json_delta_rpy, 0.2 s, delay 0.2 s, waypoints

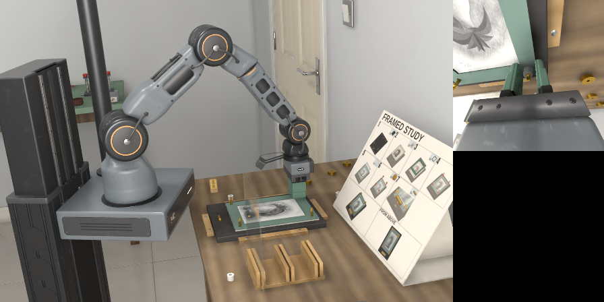R 472 217 35, 0 0 -100, -33 94 0, 26. Base. Camera 610 -1325 711, -20 92 -33, 98 19 -8

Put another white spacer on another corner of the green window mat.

{"arm": {"position": {"x": -34.4, "y": 5.0, "z": 44.3}, "rotation": {"roll": 0.0, "pitch": -0.1, "yaw": 15.5}, "grip": 0.35}}
